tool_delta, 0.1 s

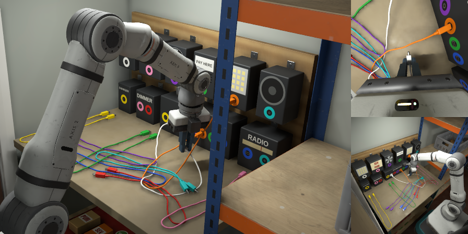R 53 608 1188, -6 99 12, 91 0 41, 11. Camera 667, 2 40 92, 100 -4 0

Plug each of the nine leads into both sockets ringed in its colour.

R511479464500500500489
